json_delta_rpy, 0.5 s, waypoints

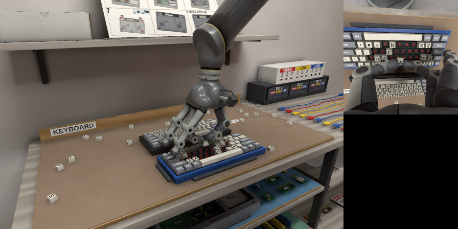R 501 -139 61, -1 9 -100, 40 91 8, 8, tips 0 -17 158, 30 111 167, 0 14 160, -30 110 168. Base. Camera 203 349 352, 61 -71 -35, -76 -65 -2

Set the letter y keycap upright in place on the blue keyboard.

{"arm": {"position": {"x": -4.9, "y": -4.4, "z": -4.0}, "rotation": {"roll": 0.0, "pitch": 0.2, "yaw": 0.2}, "grip": 0.00, "thumb": {"thumb_x": 0.0, "thumb_y": 1.1, "thumb_z": -0.3}, "index": {"index_x": 0.0, "index_y": -0.3, "index_z": 0.2}, "middle": {"middle_x": 0.0, "middle_y": -4.0, "middle_z": -1.2}, "ring": {"ring_x": 0.0, "ring_y": 0.1, "ring_z": -0.1}}}
